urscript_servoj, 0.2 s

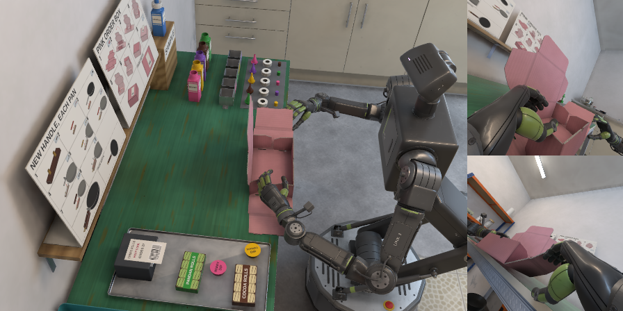R joints -13 32 14 102 138 -58 -94, 410 -243 848, 56 74 -37, 22 30 93, 63, tips 15 8 124, 21 85 125, 4 87 125, -12 86 122, -28 89 109. L joints 15 42 -27 101 142 -34 -34, 455 93 886, -6 -98 -19, -87 15 -48, 34, tips 25 -28 123, 21 -77 125, 4 -77 125, -12 -79 121, -28 -80 109. Torso joints 326. Base. Camera 495 1230 2160, 7 -69 -72, -99 -12 2
servoj([-0.2271, 0.5505, 0.2399, 1.7784, 2.4150, -1.0106, -1.6478]) # right
rq_move(87) # right
set_thumb([0.015, 0.008, 0.124]) # right
set_index([0.021, 0.085, 0.125]) # right
set_middle([0.004, 0.087, 0.125]) # right
set_ring([-0.012, 0.086, 0.122]) # right
set_little([-0.028, 0.089, 0.109]) # right
servoj([0.2581, 0.7318, -0.4734, 1.7610, 2.4698, -0.5978, -0.5928]) # left
rq_move(165) # left
set_thumb([0.025, -0.028, 0.123]) # left
set_index([0.021, -0.077, 0.125]) # left
set_middle([0.004, -0.077, 0.125]) # left
set_ring([-0.012, -0.079, 0.121]) # left
set_little([-0.028, -0.080, 0.109]) # left
set_torso([0.326])
set_base([0.000, 0.000, 0.0000])

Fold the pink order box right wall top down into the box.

servoj([-0.1444, 0.6806, 0.1793, 1.7661, 2.4016, -1.0518, -1.5251]) # right
rq_move(85) # right
set_index([0.020, 0.086, 0.125]) # right
set_middle([0.004, 0.087, 0.126]) # right
set_ring([-0.013, 0.086, 0.122]) # right
servoj([0.2420, 0.7111, -0.4680, 1.7443, 2.4679, -0.6110, -0.6228]) # left
rq_move(135) # left
set_thumb([0.015, -0.017, 0.124]) # left
set_middle([0.004, -0.077, 0.126]) # left
set_ring([-0.013, -0.078, 0.121]) # left
set_base([0.000, 0.000, 0.0003])
